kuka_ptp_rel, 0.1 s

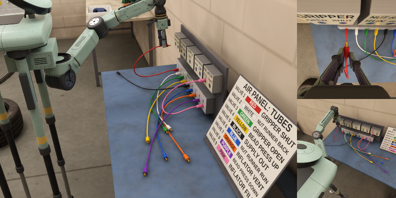R joints -56 116 82 60 -110 -104 -9, 792 224 230, 8 -2 -100, 0 -100 2, 14. Torso joints 616. Base. Camera 431 -1401 800, 14 86 -49, 98 -18 -4

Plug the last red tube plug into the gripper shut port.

PTP_REL {A1 1.79, A2 -0.69, A3 0.64, A4 -2.62, A5 1.02, A6 0.09, A7 1.17}
GRIP(0.0)
